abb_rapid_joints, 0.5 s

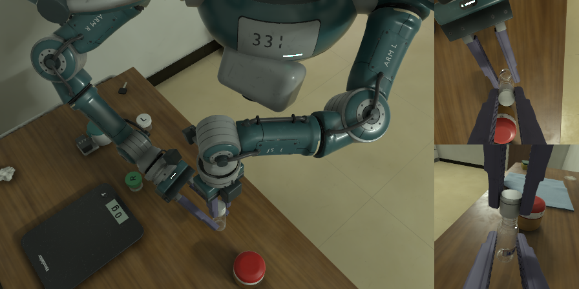R joints 40 57 -103 98 -125 -22 -9, 295 -84 55, 46 80 -39, 86 -50 0, 26. L joints 60 -11 -74 72 56 -99 122, 297 -79 117, 0 0 -100, -71 70 0, 21. Torso joints 562. Camera 606 -47 791, -56 -6 -83, -9 100 -2
T_ROB_R: MoveAbsJ [40.0,57.3,-102.9,98.2,-125.5,-22.3,-8.6], vmax, fine, tool0;
T_ROB_R: g_MoveTo 26.0;
T_ROB_L: MoveAbsJ [60.4,-10.8,-74.5,72.1,55.5,-99.2,121.6], vmax, fine, tool0;
T_ROB_L: g_MoveTo 21.4;
Set_torso [562.5];

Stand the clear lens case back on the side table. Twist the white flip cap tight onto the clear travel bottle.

T_ROB_R: g_MoveTo 0.1;
T_ROB_L: MoveAbsJ [59.7,-10.7,-75.0,71.7,54.9,-98.1,121.2], vmax, fine, tool0;
T_ROB_L: g_MoveTo 0.5;
